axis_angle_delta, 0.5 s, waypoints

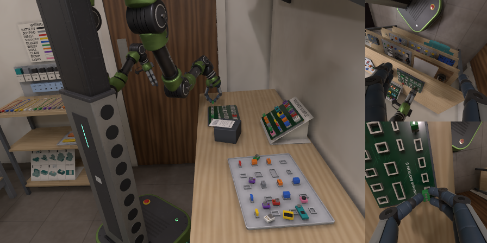R 603 -127 74, -5 6 -100, -50 86 7, 9, tips 0 -13 144, 12 13 146, -12 13 146. L 441 190 187, 0 -48 -88, 68 64 -36, 126, tips 0 75 145, 12 -74 147, -12 -74 147. Base. Camera -617 -991 679, 66 61 -44, 64 -76 -10

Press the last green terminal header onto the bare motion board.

right position: 0.7 1.1 -2.0; rotation: 0.09 -0.07 0.99 5.1; gripper: 0.0; thumb: 0.0 0.7 -0.3; index: 0.0 -0.6 -0.2; middle: 0.0 -0.7 -0.2
left rotation: 0.97 -0.25 -0.04 0.1
base: 0.0 0.0 0.0
